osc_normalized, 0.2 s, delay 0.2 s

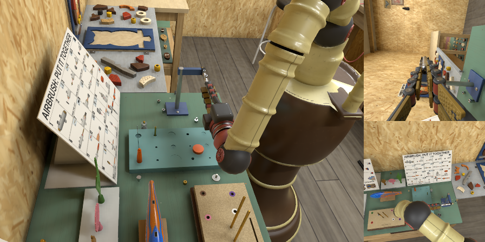R 431 136 172, 6 -100 0, -11 -1 -99, 9. Base. Camera 634 854 713, -13 -72 -68, -99 9 10

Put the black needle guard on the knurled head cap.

[0.001, 0.012, -0.002, 0.000, 0.000, 0.000, 0.92, 0.000, 0.000, 0.000]
